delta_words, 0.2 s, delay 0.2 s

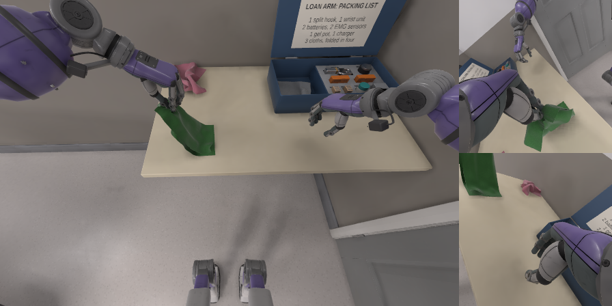R 277 416 330, 0 100 0, -57 0 82, 36, tips 15 22 124, 21 72 125, 4 72 125, -12 73 121. L -150 337 340, 9 100 -1, -100 9 1, 0, tips 14 -35 125, 23 -46 124, 4 -47 126, -12 -48 122. Base. Head 0 60. Camera 1288, 0 87 50, 100 0 0

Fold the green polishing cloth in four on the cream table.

R right 0 open 1t500500500i500500500m500500500r500500500 L left 53 up 11 tipright 2 open 1t503480493i497509497m500505497r500499500 B500500500
